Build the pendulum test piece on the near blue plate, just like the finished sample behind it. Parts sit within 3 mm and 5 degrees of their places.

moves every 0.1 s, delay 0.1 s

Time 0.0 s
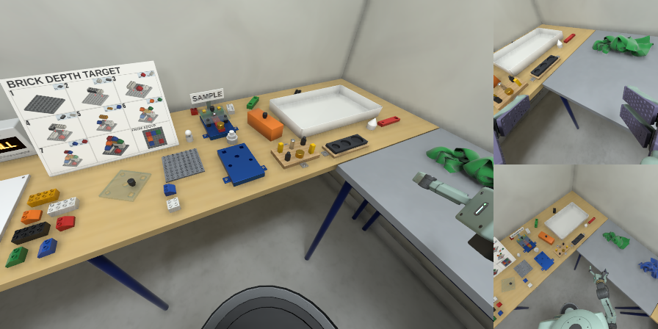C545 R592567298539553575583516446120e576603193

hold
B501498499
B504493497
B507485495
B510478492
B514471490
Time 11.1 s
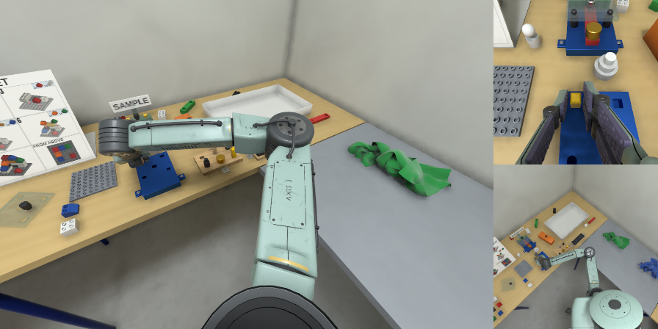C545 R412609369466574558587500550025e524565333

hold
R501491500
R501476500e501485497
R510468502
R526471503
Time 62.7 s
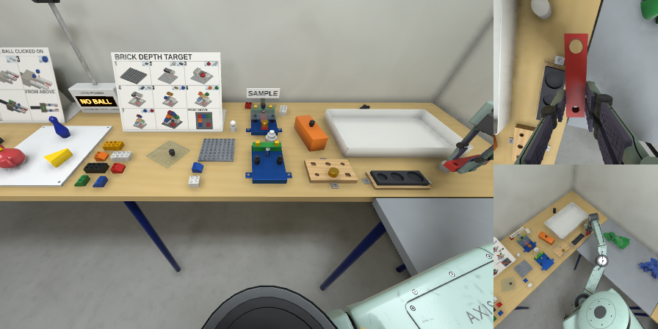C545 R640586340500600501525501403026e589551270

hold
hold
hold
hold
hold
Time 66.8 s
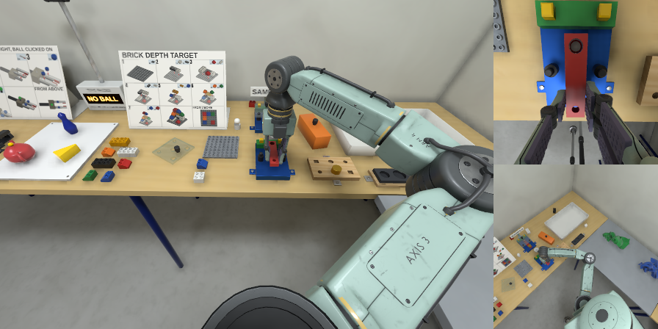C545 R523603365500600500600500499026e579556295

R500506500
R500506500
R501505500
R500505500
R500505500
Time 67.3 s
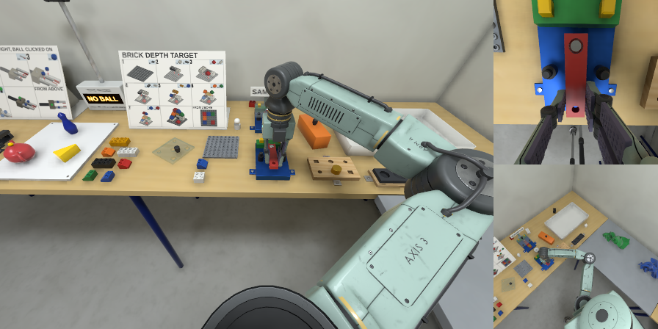C545 R523606365500600500600500499026e579558295

R500506500
R500505500
R500505500e501499498
R500505500
R500505500
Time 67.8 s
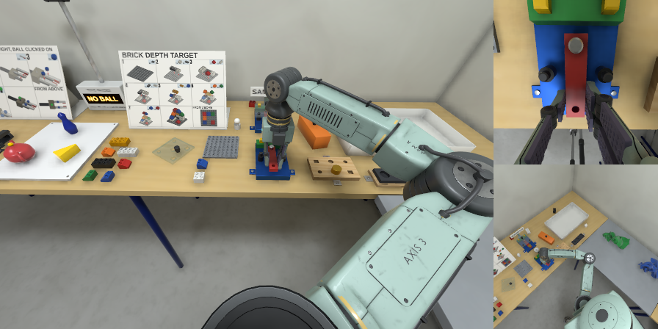C545 R523609365500600500600500499026e580559295

R500505500
hold
R500501500
hold
hold
R500501500500500500518
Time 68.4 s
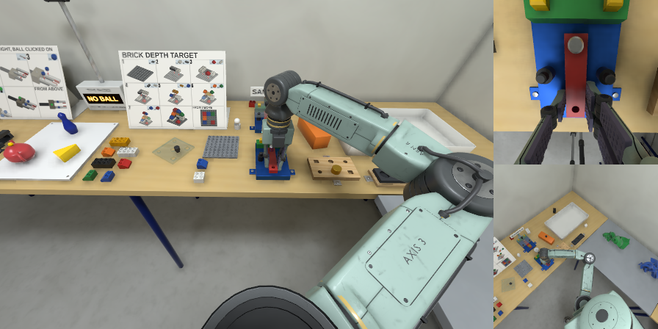C545 R523611365500600500600500499026e580560295

hold
hold
hold
hold
hold
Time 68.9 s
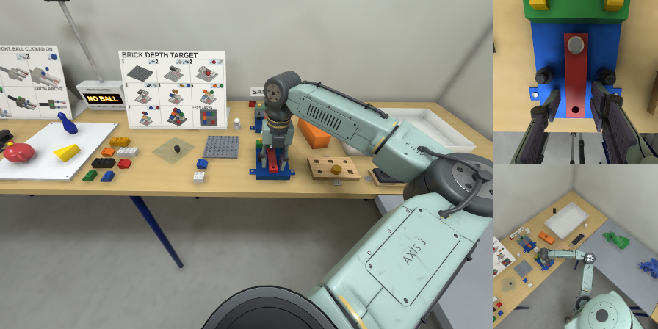C545 R523611365500600500600500499044e580560295

R500491500
R500475500
R507466499504502499500e501482491
R519467498510504498500e509481476
R533476496514506497500e517489464
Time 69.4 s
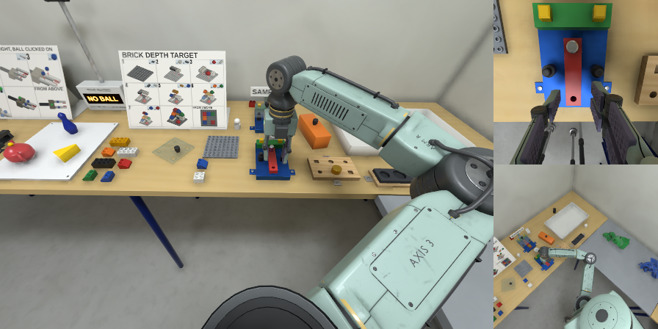C545 R525601365501600504600499497044e580556293

R543488495516506496500e522500456
R548496495517507496500e524508450
R549498494517507497500e521511449
R549498494517507498500e518515448
R548497494517506498500e515518448
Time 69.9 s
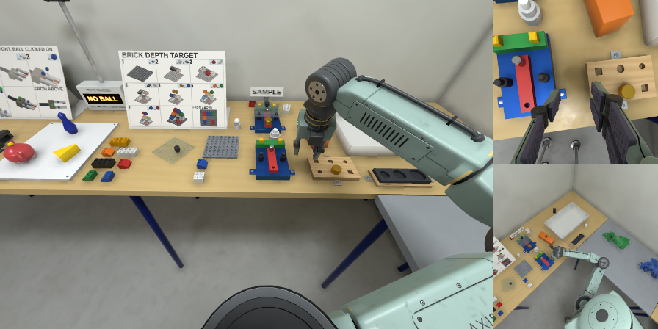C545 R549595362509594534599496484044e591556270

R548499494517506498500e512523449
R549499494518506498500e509528449
R539510495515505499500e505530458
R525526497510503499500
R510535499505501499500
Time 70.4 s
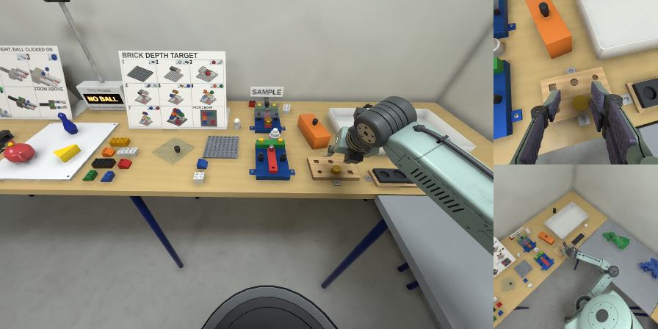C545 R573598359516579559596500473044e596569243

R503532500
R500521500
R500509500
hold
R500500499
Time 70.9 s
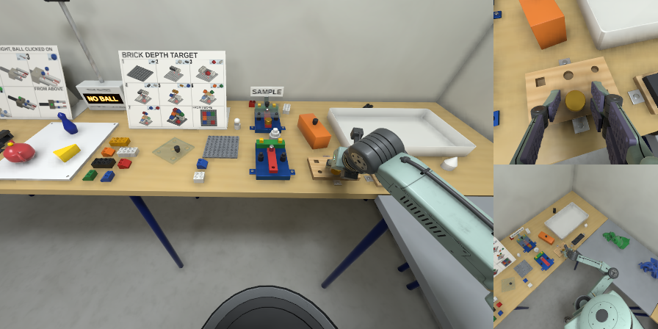C545 R574610359517578561596500473044e597579239

hold
R500500500500500500475
hold
hold
hold
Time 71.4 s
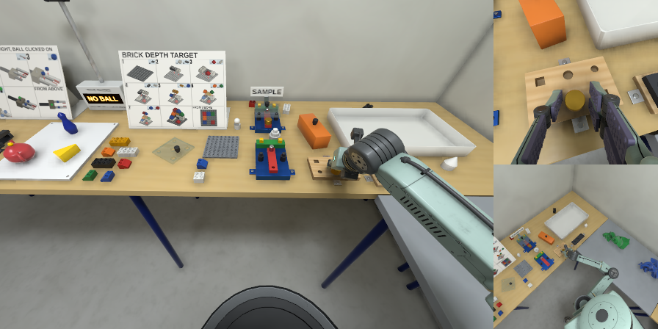C545 R574610359517578561596500473035e596579239

hold
hold
hold
hold
R500494500
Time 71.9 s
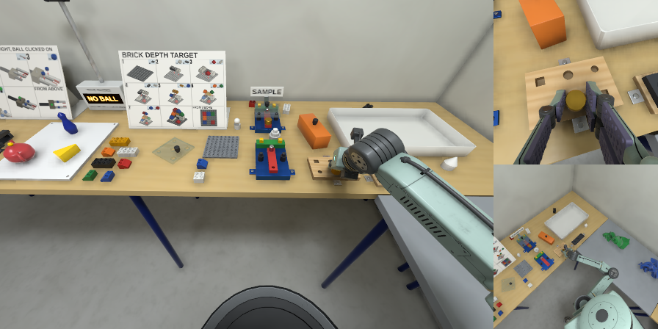C545 R574610359517578561596500473029e596579239

R500484500
R496473500500499500500
R489464500500497500500
R476469500500495500500e499479509
R460483501500493500500e499485515
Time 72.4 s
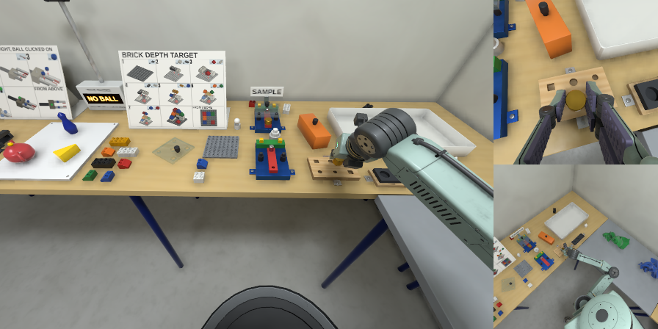C545 R572599359516578561597500475028e596573240

R449494502500493500500e500491520
R446499502500493500500e499491524
R447500501500493500500e498489525
R447500501500493501500e497491528
R448502501500493501500e496493530
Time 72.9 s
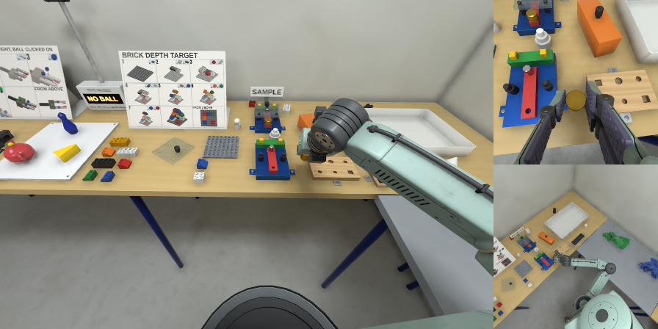C545 R544595359508578562599499488028e596566252

R449504501500493500500e494493533
R460510501500494500500e495497526
R475518500500495501500
R491517500
R497509500
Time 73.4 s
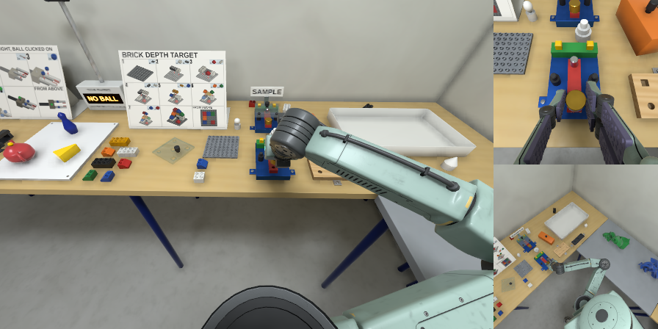C545 R523600360501578563600500499028e593564266

hold
hold
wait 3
R501499501
hold
hold
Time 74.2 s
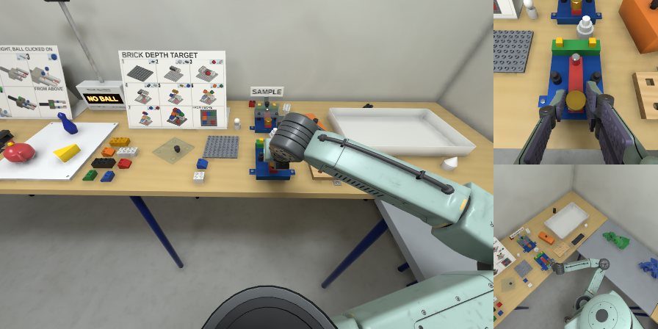C545 R523601360500578563600501499028e593566266

hold
R499501500500500499500
R499502500
R500503500
R500504500501500500500
R500505500
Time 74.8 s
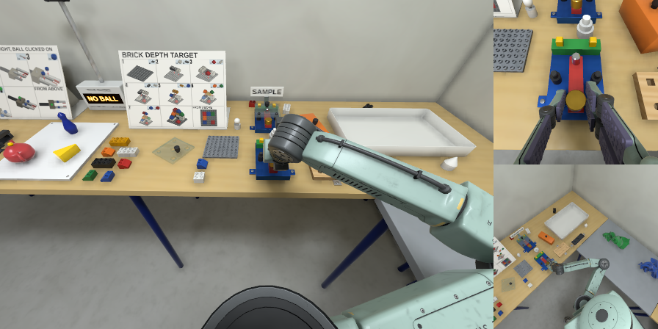C545 R523602360501578563600500499028e593566267

R500506499
R500500500500500500500
hold
hold
hold
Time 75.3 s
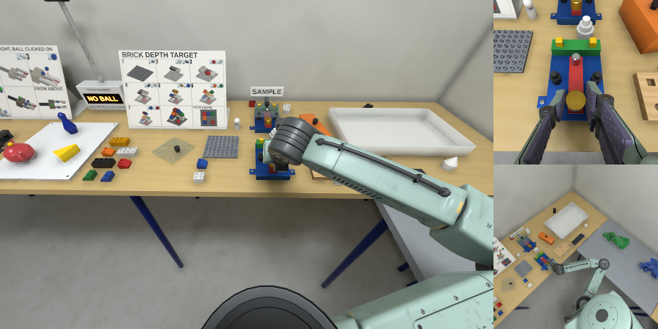C545 R523603360501577564600500499028e594566266

hold
hold
R500500500499500500500
R500500499498499500500
R501499498498499500500
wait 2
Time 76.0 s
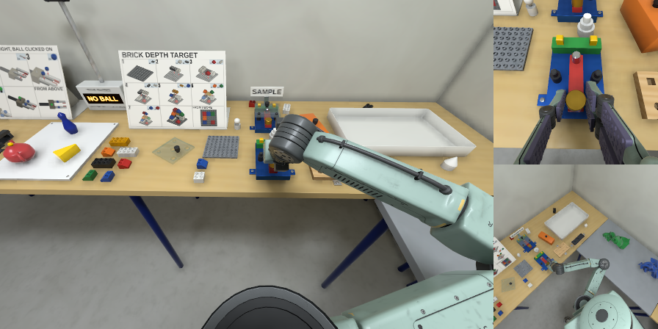C545 R523602360501578562600500500028e593566266

hold
hold
hold
R499500500
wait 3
R500500499
R500501499
R500503500501501501500
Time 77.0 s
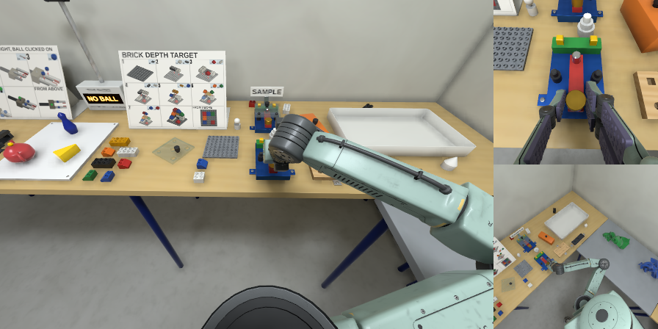C545 R523603360501578562600500500028e593566266

R500504500
R500504500500500500500
R500503500
R500503500
R500504500
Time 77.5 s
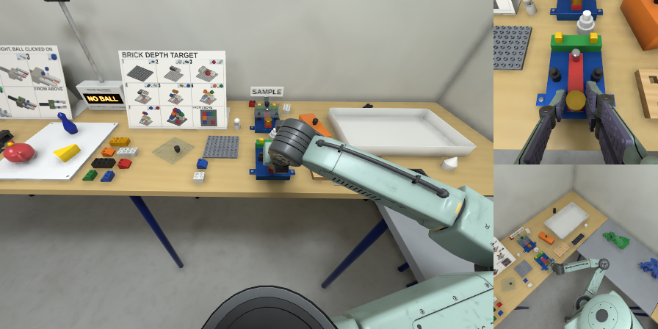C545 R523604360501578563600500499028e594567266

R500503500
hold
hold
hold
R499501499500500500512
hold
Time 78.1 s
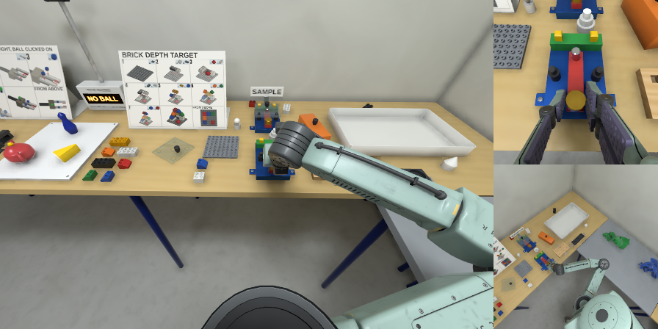C545 R523606360501578563600500499028e594568266

hold
hold
hold
hold
R500497500
R499484501
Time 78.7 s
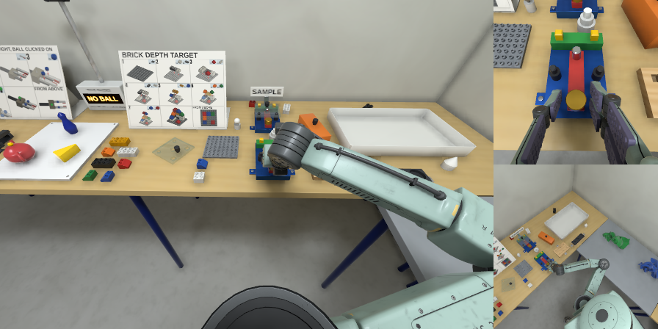C545 R523606360501578563600500499041e594568266

R496472502499500500500
R481472507496499500500
R466481512492499499500e479470545
R455490515490499499500e472470554
R452497516489498499500e466475555
